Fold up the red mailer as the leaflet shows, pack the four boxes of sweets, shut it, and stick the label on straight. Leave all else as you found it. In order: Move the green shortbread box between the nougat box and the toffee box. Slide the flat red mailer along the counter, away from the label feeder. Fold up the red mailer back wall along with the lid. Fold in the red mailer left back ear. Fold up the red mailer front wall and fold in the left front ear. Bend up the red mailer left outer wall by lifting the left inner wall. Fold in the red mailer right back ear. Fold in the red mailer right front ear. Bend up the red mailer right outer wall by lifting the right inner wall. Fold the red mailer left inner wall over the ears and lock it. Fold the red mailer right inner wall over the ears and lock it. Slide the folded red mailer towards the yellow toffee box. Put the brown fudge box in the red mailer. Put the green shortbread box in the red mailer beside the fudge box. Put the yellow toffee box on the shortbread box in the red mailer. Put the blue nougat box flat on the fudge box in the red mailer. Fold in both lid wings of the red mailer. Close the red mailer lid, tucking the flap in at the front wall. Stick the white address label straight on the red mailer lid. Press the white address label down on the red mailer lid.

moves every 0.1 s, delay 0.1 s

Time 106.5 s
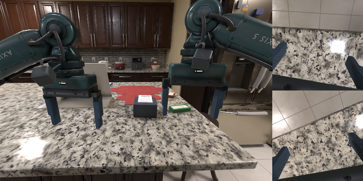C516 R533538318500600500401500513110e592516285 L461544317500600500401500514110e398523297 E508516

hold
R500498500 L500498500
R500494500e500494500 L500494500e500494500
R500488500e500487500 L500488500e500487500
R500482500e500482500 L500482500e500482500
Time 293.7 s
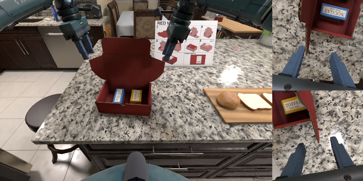C542 R530557365479598501509501600046e584514303 L451554367520598498492499400046e410520303 E500542

R500500500 L494507519
hold
hold
L501501500500500500500
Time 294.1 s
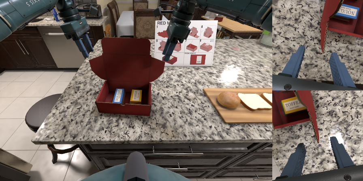C542 R530557365479598501509501600046e584514303 L449556372521598498492500400046e414521305 E500542

hold
hold
R492508501500500500486 L509508499500500500486
R484516501500500500474 L517517499500501500473
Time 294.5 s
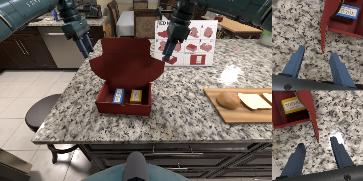C542 R529557365479598501509501600045e584514303 L450557372521598498492500400046e414521305 E500542

R484519501 L516519499
R489516501501500500469e496502502 L511515499500500500467
R494509500 L506509499
hold
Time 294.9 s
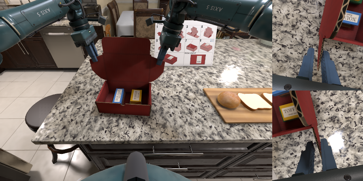C542 R524564365479598502508500600009e581517305 L456564371521598498491499400010e414524306 E500542

hold
hold
hold
R499500500500504500500 L500500501501497500500
R498500497500519500500 L501500497501481500500
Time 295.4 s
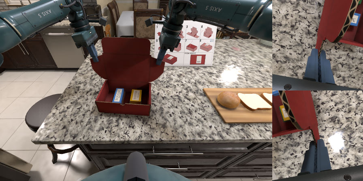C542 R523564365479598501508500600002e581516305 L456564371521598497491499400002e415525306 E500542

R496500492500535499500 L502500492501465500500
R494500490501542499500 L504500490501458500500
R493500490500544499500 L505500490501457500500
R492500492500544500500 L507500491501456500500e489490491
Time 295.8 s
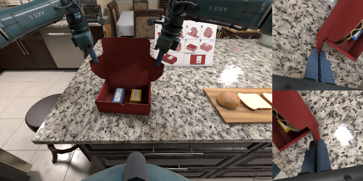C542 R522564362482598510550500587002e585513303 L456564368519598506534499406002e407524302 E500542

R491500493500544500500 L508500492501456500500e495488494
R490500494500544500500 L509500493501456500500
R490500495500544500500e479481497 L509500494502457500500
R490500496501544500500 L509500494502456500500
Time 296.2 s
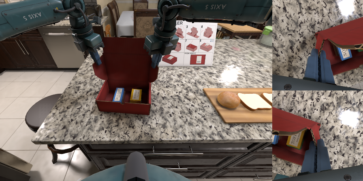C542 R518564359492598520593500538002e581506301 L460564364511598517585500447002e405520300 E500542

R492501495502541501500 L507501494504459499500
R495503492509526501500 L503503491510474498500
R499506487516510499500 L499505488517490499500
R500508484519503498500 L497507485520498499500
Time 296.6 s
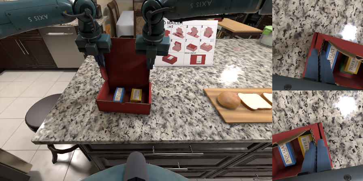C542 R514565356504596528599501485002e573498298 L464565361502596527600499498002e405517299 E500542

R500509484519502498500 L496509485520499499500
R500510485520501498500 L496511485520499499500
R500511485520501498500 L496512485520499499500
R500512485519501498500 L496513486519499499500e486509490
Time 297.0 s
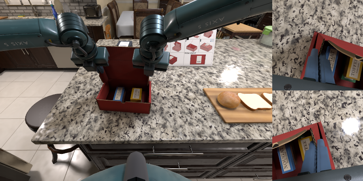C542 R513569350507583556599503484002e572490293 L463569354504583555600496499002e394519292 E500542

R500512487517501498500 L497513487518499499500
R501508492510500499500 L497509492510499500500
R501503496503500500500
L499501500500499501500
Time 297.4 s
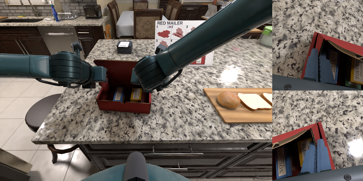C542 R513574345508567574599504485002e565488292 L463573349505567574600494498002e389523288 E500542

L498501500
hold
L498501500500499500520
hold
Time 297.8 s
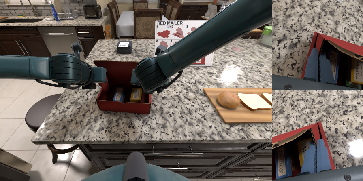C542 R513574344508567574599505485002e565488292 L463573349505567574600495497002e389524288 E500542

hold
hold
hold
hold
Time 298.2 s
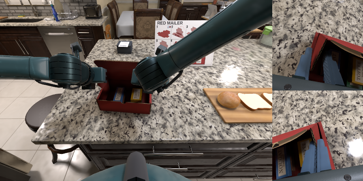C542 R513574344509567574599505484002e565488292 L462573349505567574600495498022e389524288 E500542

L500498499
L499489493
L496480488500503501508
L488484491500517505500
L482494497500531509513
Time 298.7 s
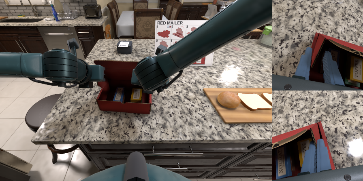C542 R513574344509567573599505484002e565488292 L461569346506567574600495497024e387522286 E500542

L479499501501535509500e469508455
L481500502503533508500e477506461
L485500503505531507512
L491502503506530506500
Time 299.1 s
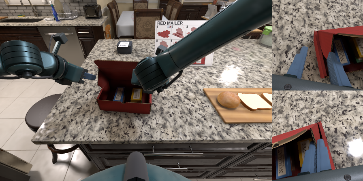C542 R513574344509567574599505484002e565488292 L454567346532568567587508451037e374526268 E500542

L495503503508529506516
L498502503510529505500
L501501502511529504500
L503502502512528503514
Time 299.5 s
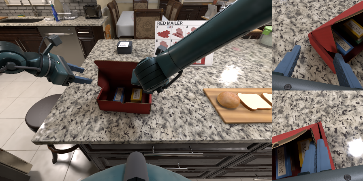C542 R513574344509567574599504484002e565488292 L451568347556563554552523418062e371531262 E500542

L504503502514529502500e501520507
L505503502515530501517e501526509
Re500501500 L506503502517530500500e504524512
Re498498498 L508503502520530498500e507519515
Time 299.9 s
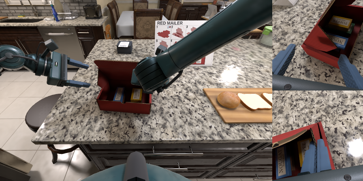C542 R513574344509567574599504484002e565488292 L453569348575554538514543411088e372540266 E500542

L513506504516523498497
L519510506508510499494
L524513508
R500500500501500501520 L525514508
